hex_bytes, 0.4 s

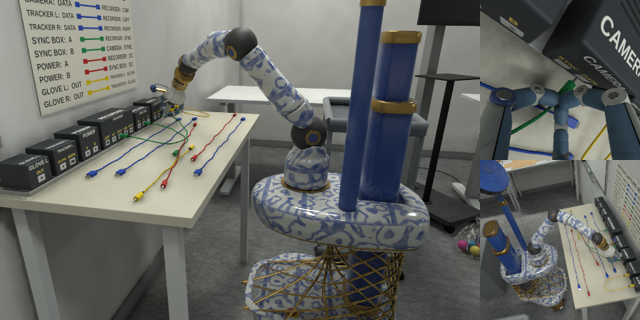R -302 320 1394, -45 84 31, 15 -27 95, 2, tips 0 -9 133, 6 4 130, -8 6 133. Base. Camera 1156, 0 35 94, 100 -1 0

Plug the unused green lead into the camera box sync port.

8108067EF800800800FFF8008008007F18007F380A7FC7F2800800800
